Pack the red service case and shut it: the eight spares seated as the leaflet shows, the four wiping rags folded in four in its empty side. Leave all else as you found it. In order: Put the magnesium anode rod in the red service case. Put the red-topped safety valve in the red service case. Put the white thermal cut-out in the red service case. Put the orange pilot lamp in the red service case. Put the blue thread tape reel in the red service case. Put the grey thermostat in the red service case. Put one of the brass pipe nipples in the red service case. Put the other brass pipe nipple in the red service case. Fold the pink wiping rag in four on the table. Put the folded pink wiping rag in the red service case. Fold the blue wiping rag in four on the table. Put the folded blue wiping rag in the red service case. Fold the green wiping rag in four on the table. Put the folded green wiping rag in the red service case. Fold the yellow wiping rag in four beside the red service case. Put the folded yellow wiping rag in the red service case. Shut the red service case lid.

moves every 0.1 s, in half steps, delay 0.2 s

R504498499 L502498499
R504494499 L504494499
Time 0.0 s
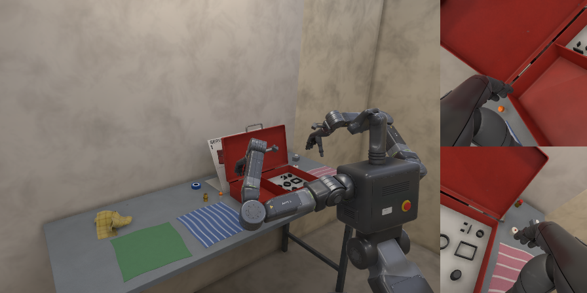C520 R625646625500600500464500593096t515488623i521606624m504606625r487607622l472604602e708609629 L533662579500600500536500407096t515512623i521394624m504394625r487393622l472396602e529659494

R503484497e497490497 L503484497e501488498
R503470495e498480494 L503470497e503472495
R503458495502500501500e501466489 L503456497502500501500e504456491
R503452497e501462489 L503448497e502440487
R504442499e502456487 L503442497e503424480
R504446499e500456487 L502446499e503426482
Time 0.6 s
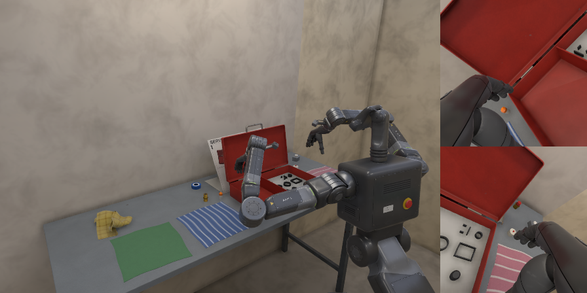C520 R625640624500600500464500593096t515488623i521606624m504606625r487607622l472604602e708605628 L533657579500600500536500407096t515512623i521394624m504394625r487393622l472396602e530654493

R504454499e503456489 L502452501e504434484
R502454499e501456489 L502452501e504430484
R502452499e501454489 L502450501e505422480
R502452499e501454489 L502450501e505420480
R502456499e502456491 L504454501e502446493
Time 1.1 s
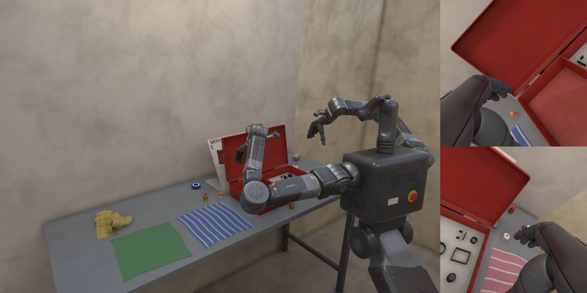C520 R626629624500600501464499593096t515488623i521606624m504606625r487607622l472604602e709594625 L534646579500600501536501407096t515512623i521394624m504394625r487393622l472396602e530635489

R502456501e502456491 L502454501e500470506
R502454501e502454491 L503454503e500476513
R502456501e502454491 L501452502e499468511
R502456501e500458494 L502456501e500468506
R502458501e498460494 L502458501e500468506
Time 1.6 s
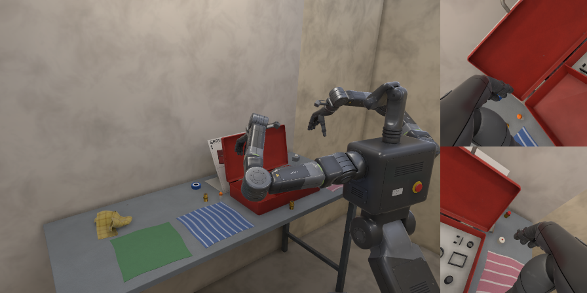C520 R625617624500600500464499593096t515488623i521606624m504606625r487607622l472604602e710583622 L534633579500600501536501407096t515512623i521394624m504394625r487393622l472396602e531622487

R502456501e499460496 L502456501e500466506
R502456501e499458496 L502454501e502462506
R502456501498500501500e499456496 L502454501498500501500e501458504
R502454501e499454496 L502452501e501456504
R502454501e497454497 L502452501e500454500
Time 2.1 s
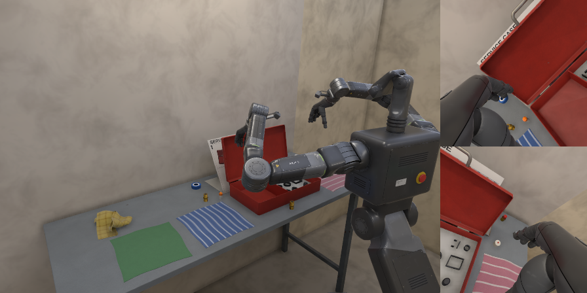C520 R625606625500600501464499593096t515488623i521606624m504606625r487607622l472604602e710572621 L533623579500600501536501407096t515512623i521394624m504394625r487393622l472396602e531614489

R502460499e498460499 L502460501e502452493
R502470499e496468501 L502470499e502456487
R502482499e496480501 L502482499e502472491
hold
hold
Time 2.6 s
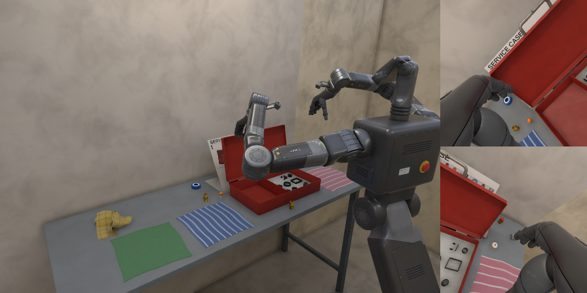C520 R625597625500600500464500593096t515488623i521606624m504606625r487607622l472604602e710562621 L533614579500600500536500407096t515512623i521394624m504394625r487393622l472396602e531603489

R504498499
hold
hold
hold
B505505505
B515514515
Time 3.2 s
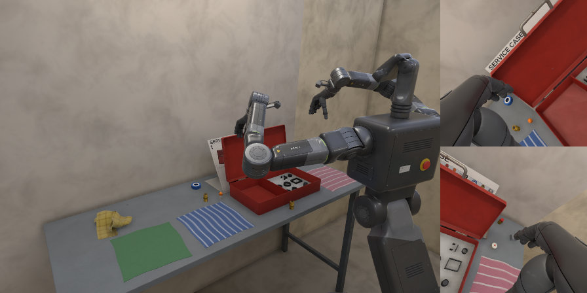C520 R625596625500600500464500593096t515488623i521606624m504606625r487607622l472604602e711561621 L533612579500600500536500407096t515512623i521394624m504394625r487393622l472396602e531602489

L498498501 B527524526
L487504506499500498500 B537532534
B543538539
B545541542
B542539540
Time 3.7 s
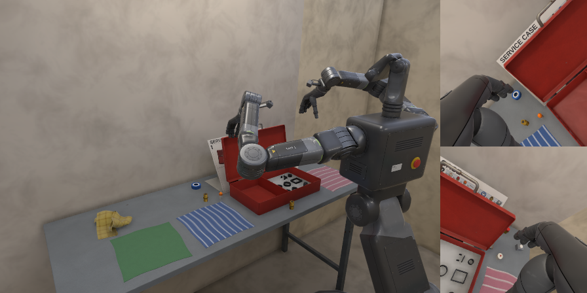C520 R609595627499600500458500591096t515488623i521606624m504606625r487607622l472604602e692561629 L520612576499600500542501409096t515512623i521394624m504394625r487393622l472396602e522602486

B535533534
B526524526
B515514515
hold
hold
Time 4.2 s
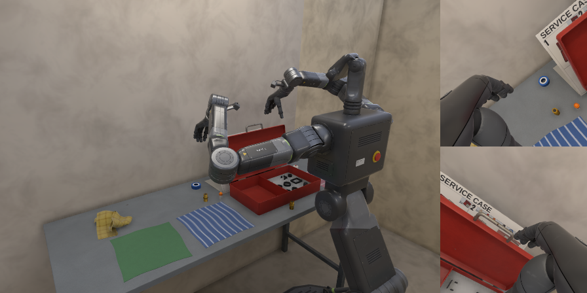C520 R568596631500600500447501585096t515488623i521606624m504606625r487607622l472604602e654561644 L486613568501600500553500415096t515512623i521394624m504394625r487393622l472396602e504601478

hold
hold
hold
hold
hold
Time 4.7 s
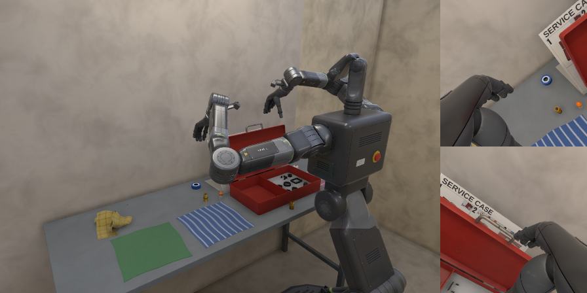C520 R568595631499600500446500584096t515488623i521606624m504606625r487607622l472604602e652561644 L488611567499600500554500416096t515512623i521394624m504394625r487393622l472396602e503602478

hold
hold
hold
hold
R497498503494506502500
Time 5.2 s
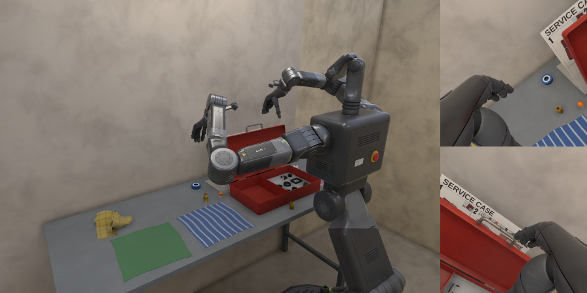C520 R567596631500600500446500584096t515488623i521606624m504606625r487607622l472604602e651561644 L486612567500600500554500416096t515512623i521394624m504394625r487393622l472396602e503602478

R492498509490514503500
R487498514485520504500
R484498517481524506500
R485496519476528505500
R485496519476528505500
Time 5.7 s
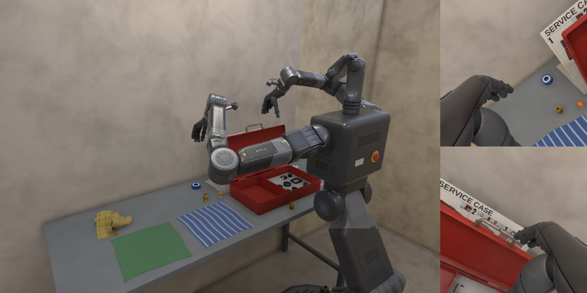C520 R565596632498600494453504588096t515488623i521606624m504606625r487607622l472604602e650562644 L486612567500600500554500416096t515512623i521394624m504394625r487393622l472396602e503602478

R484498517479528506500
R482500518479528506500
R484498517479528506500
R484496517479528506500
R484496517479528506500
